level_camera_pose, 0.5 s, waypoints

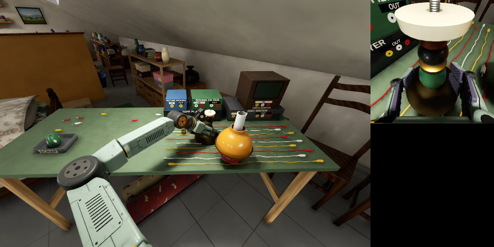R 127 469 615, 66 57 49, 60 -1 -80, 78. Base. Camera 1313, 0 58 82, 100 0 0
R532617404566557549560499420078 B500500500

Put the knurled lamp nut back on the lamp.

R518607396563560549561500421078
